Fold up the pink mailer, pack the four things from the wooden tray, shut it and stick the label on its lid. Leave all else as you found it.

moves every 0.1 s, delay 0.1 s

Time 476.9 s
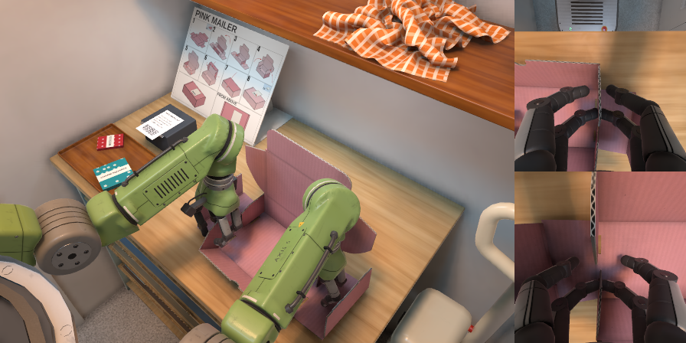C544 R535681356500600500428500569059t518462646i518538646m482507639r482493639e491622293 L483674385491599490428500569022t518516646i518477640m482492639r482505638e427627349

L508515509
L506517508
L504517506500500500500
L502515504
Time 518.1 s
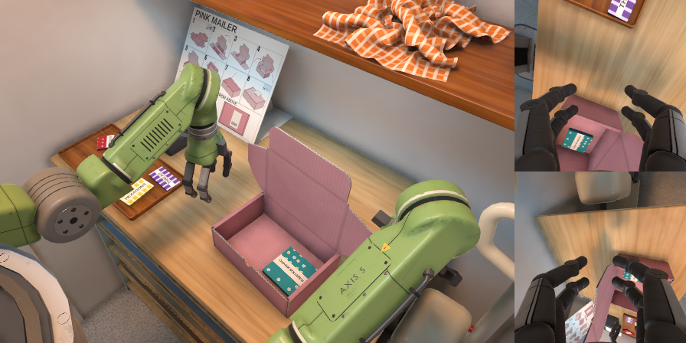C544 R562641351508589544431537437036t518474647i518526646m482526647r482474647e499618283 L473659412501600500537500593069t518543646i518457647m482457647r482542646e423617357

L455501535500487501500
L456500534500487501500
L456501534501487501500
L456501534501488500500
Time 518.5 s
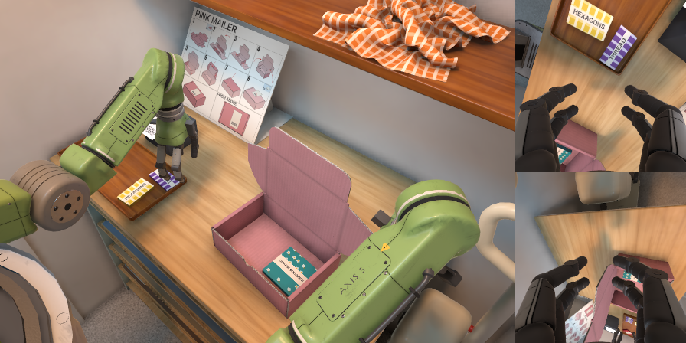C544 R562641351508589544431537437036t518474647i518526646m482526647r482474647e499618283 L454660427500600499518501598069t518543646i518457647m482457647r482542646e417617363

L455501534501488500500
L455501533501487501500
L456501533501487501500
L456501534501487501500
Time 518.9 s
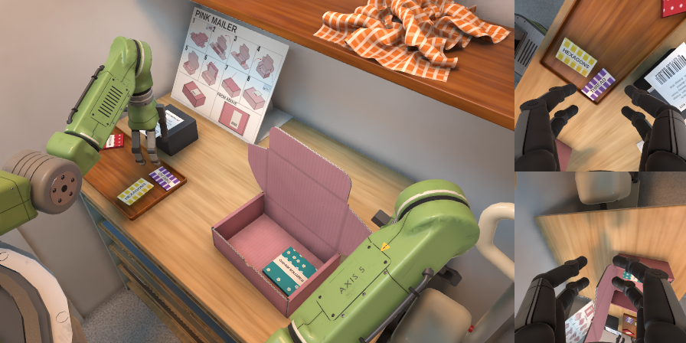C544 R562641351509589544431537437036t518474647i518526646m482526647r482474647e499618283 L435661442500600500499500600069t518543646i518457647m482457647r482542646e411616371

L456500534501487500500
L456500533500488500500
L456501533500491501500
L455501534501494501500
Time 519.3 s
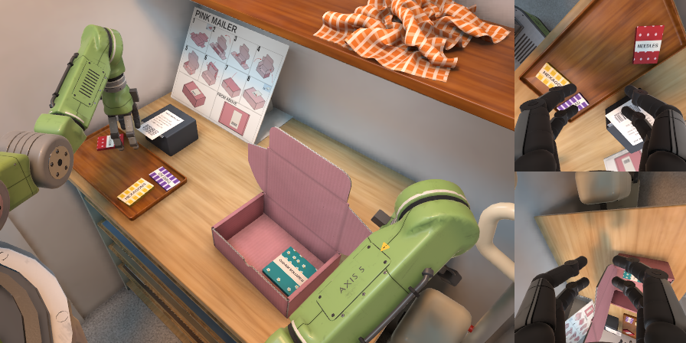C544 R562641351509589544431537437036t518474647i518526646m482526647r482474647e499618283 L416662457500600499482501598069t518543646i518457647m482457647r482542646e405612382

L456500534
L459499532
L464500528
L473499520
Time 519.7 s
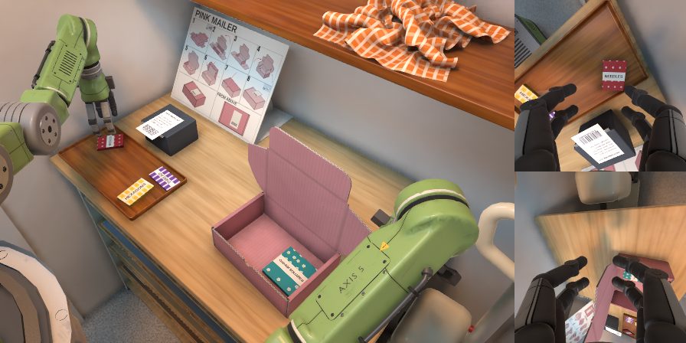C544 R562641351509589544431537437036t518474647i518526646m482526647r482474647e499618283 L398663471500600499480501598069t518543646i518457647m482457647r482542646e398604395

L487498509502500500500
hold
hold
L501499498
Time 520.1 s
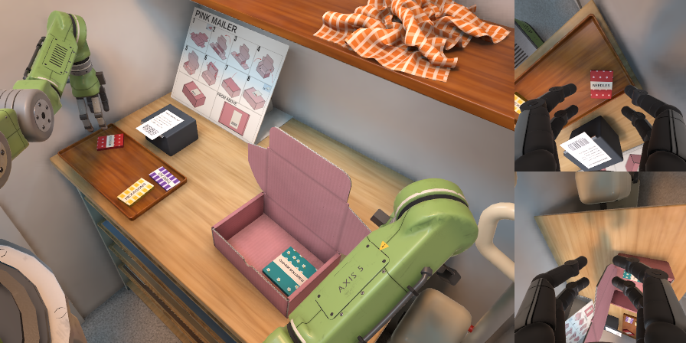C544 R562641351509590544431537437036t518474647i518526646m482526647r482474647e499618283 L394662474500600500480500598069t518543646i518457647m482457647r482542646e396603396

L500508499
L499525501
L498536502
L499535502
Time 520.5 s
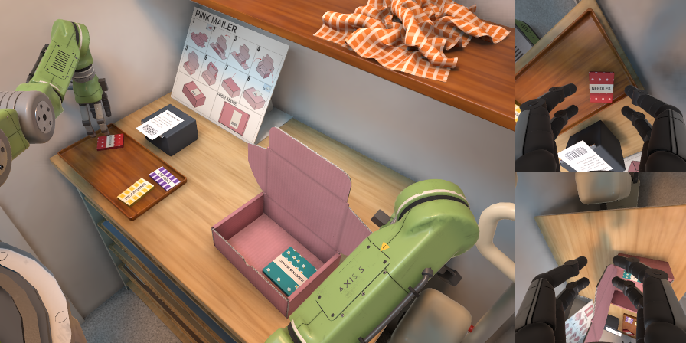C544 R562641351509589544431537437036t518474647i518526646m482526647r482474647e499618283 L394672474500600500480500598069t518543646i518457647m482457647r482542646e396604397

L499528500
L500521499
L500516498
L500511498
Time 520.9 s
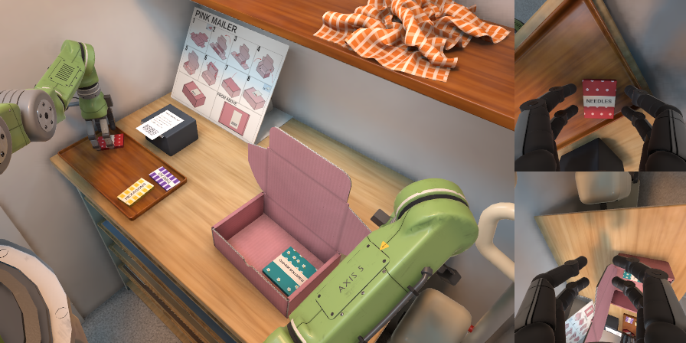C544 R562641351509590544431537437036t518474647i518526646m482526647r482474647e499618283 L394682475500600500480500598069t518543646i518457647m482457647r482542646e396605399

L500507499
hold
hold
Lt500498500i500502500m500502500r500498500
Lt500495500i500505500m500505500r500495500
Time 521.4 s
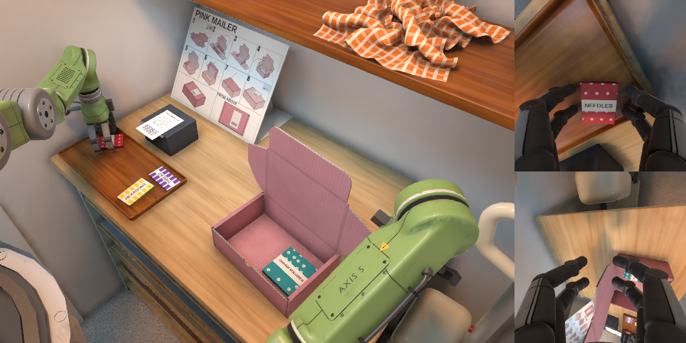C544 R562641351509589544431537437036t518474647i518526646m482526647r482474647e499618283 L394684475500600500480500598069t518542646i518457646m482457646r482542646e396604400

Lt500495500
Lt500495500i500505500m500505500r500495500
Lt500495500i500505500m500505500r500495500
Lt500495500i500505500m500505500r500495500
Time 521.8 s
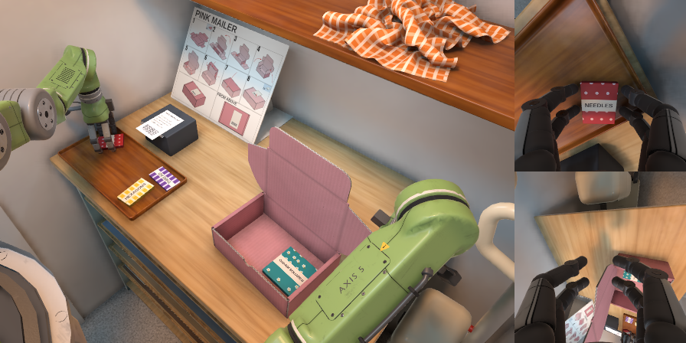C544 R562641351509590544431537437036t518474647i518526646m482526647r482474647e499618283 L394684475500600500480500598059t518536646i518461646m482461646r482537646e396604399

Lt500495500i500505500m500505500r500495500
Lt500495500i500505500m500505500r500495500
Lt500499500i500505500m500505500r500495500
Lt500501500i500500501m500500501r500499500
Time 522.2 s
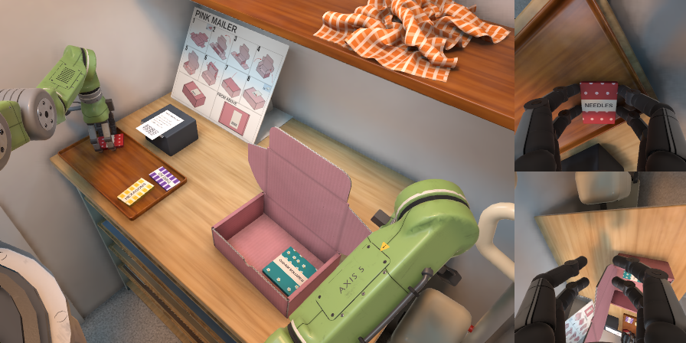C544 R562641351509589544431537437036t518474647i518526646m482526647r482474647e499618283 L394684475500600500480500598052t518532647i518464646m482464647r482533646e396604399

Lt500492498i500512498m500512498r500489498
Lt500482496i500524494m500524494r500477494
Lt500475492i500535488m500535488r500467488
Li500534489
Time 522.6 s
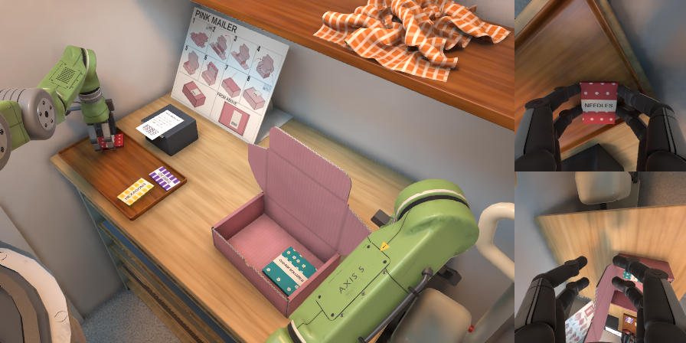C544 R562641351509590544431537437036t518474647i518526646m482526647r482474647e499618283 L394684475500600500480500598048t518530646i518465646m482466646r482531646e396604399

hold
hold
L499484497
L497468496
L497454494
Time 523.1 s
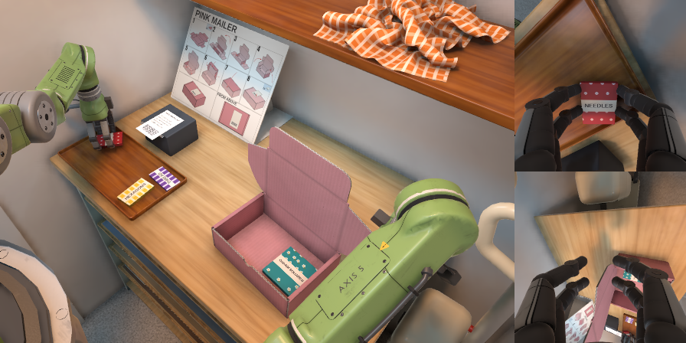C544 R562641351509590544431537437036t518474647i518526646m482526647r482474647e499618283 L393678475500600500480500598048t518530646i518465646m482466646r482531646e396606397

L501449490500501500500
L514457481499505500500
L529470473499510500500
L540484468499512500500
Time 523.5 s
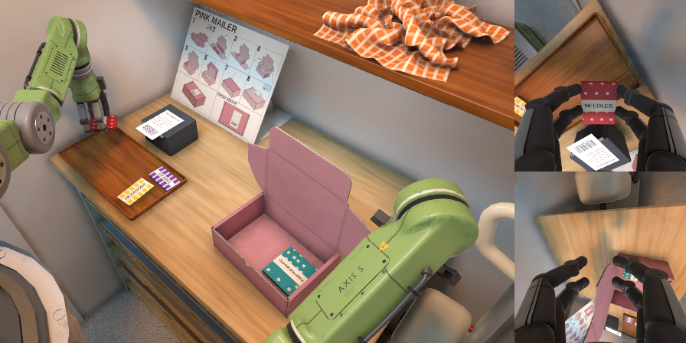C544 R561641351509590544431537437036t518474647i518526646m482526647r482474647e499618283 L398661468500600501487499599048t518530646i518465646m482466646r482531646e398608390

L545494466499513500500
L545498465499514500500
L545499464499514500500
L546499464499514500500
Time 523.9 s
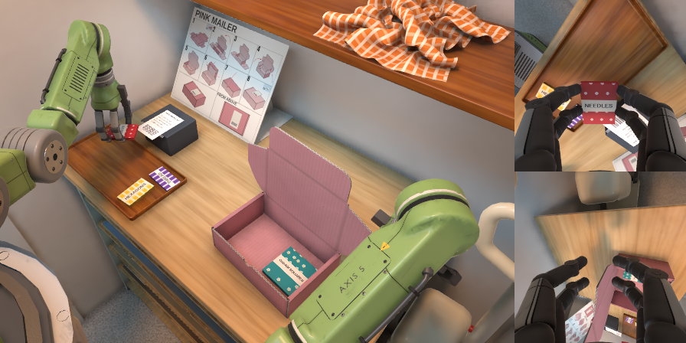C544 R562641351509590544431537437036t518474647i518526646m482526647r482474647e499618283 L418660453499600501506499600048t518530646i518465646m482466646r482531646e406614378

L546499465499514500500
L546498465499514500500
L545499465499513499500
L545499465499513499500
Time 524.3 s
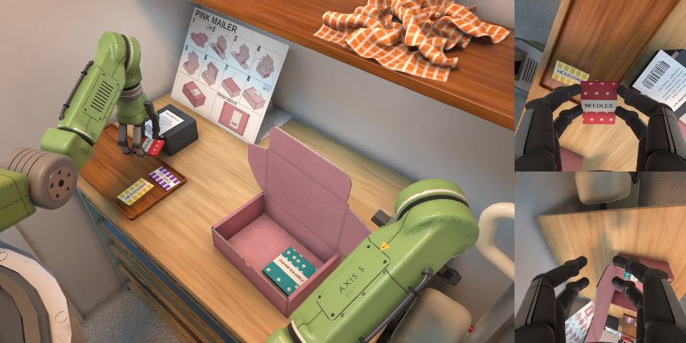C544 R562641351509590544431537437036t518474647i518526646m482526647r482474647e499618283 L437659439499600501526499596048t518530646i518465646m482466646r482531646e412616368

L545499465499514500500
L545499465499514500500
L545499465499513499500
L544499465499513499500
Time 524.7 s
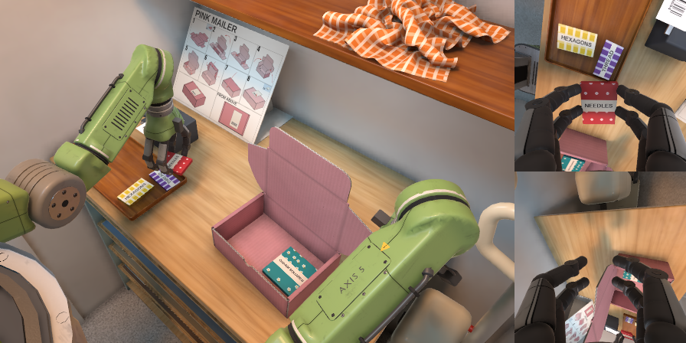C544 R562641351509590544431537437036t518474647i518526646m482526647r482474647e499618283 L457659424499600501545500589048t518530646i518465646m482466646r482531646e418617361

L544499465499513499500
L543499465500513499500
L543499465500513499500
L542498464500511500500
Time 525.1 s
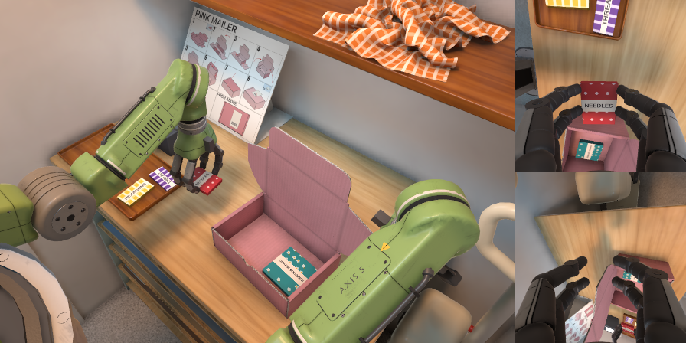C544 R562641351509590544431537437036t518474647i518526646m482526647r482474647e499618283 L476659409500600501562500579048t518530646i518465646m482466646r482531646e424617356

L541498463499508500500
L540499462499506499500
L539502462499506499500
L537510465500506499500
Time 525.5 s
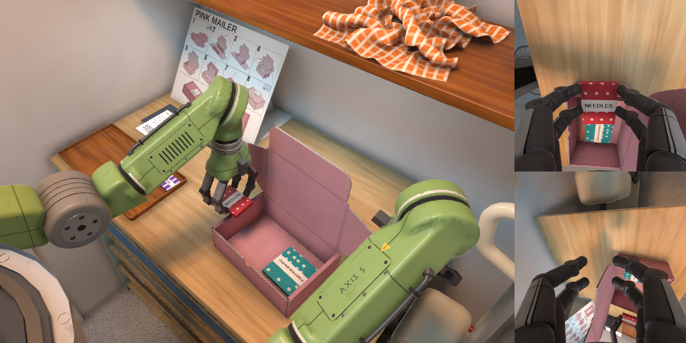C544 R562641351509590544431537437036t518474647i518526646m482526647r482474647e499618283 L494660393499600500570501571048t518530646i518465646m482466646r482531646e432616353

L532521470500506499500
L520535482
L508544494
L501541500
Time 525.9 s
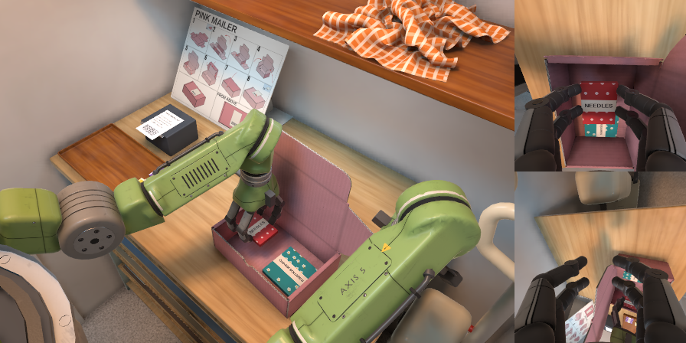C544 R562641351508589544431537437036t518474647i518526646m482526647r482474647e499618283 L505673385499600500574501567048t518530646i518465646m482466646r482531646e437621350

L499531502
L499521502
L499514502
L499506501
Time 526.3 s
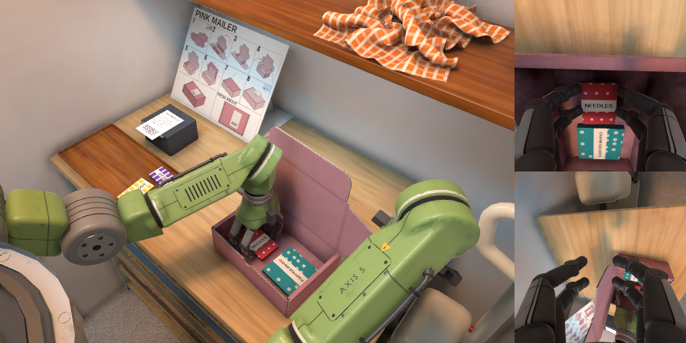C544 R562641351509589544431537437036t518474647i518526646m482526647r482474647e499618283 L505684386499600500574501568048t518530646i518465646m482466646r482531646e437624350

hold
L498500500
hold
hold
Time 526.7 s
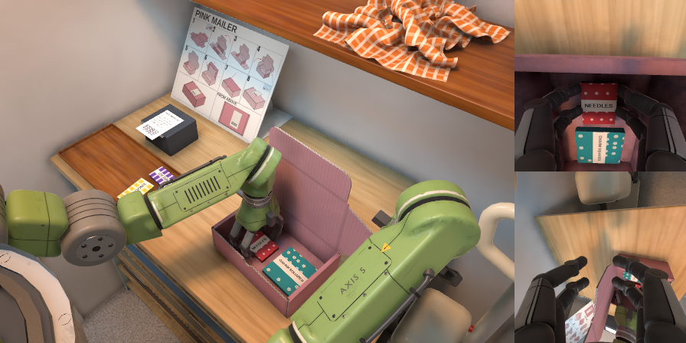C544 R562641351508589544431537437036t518474647i518526646m482526647r482474647e499618283 L505685386500600500574500568048t518530646i518465646m482466646r482531646e436624350

L499499500
Lt500488497i500518496m500518496r500483496
Lt500501500i500501500m500501500r500499500
Li500499500m500499500r500501500
Lt500501500i500499500m500499500r500501500
Lt500501500i500498500m500499500r500501500
Lt500502500i500498500m500498500r500502500
Lt500506500i500496500m500496500r500505500
Li500497500r500506500
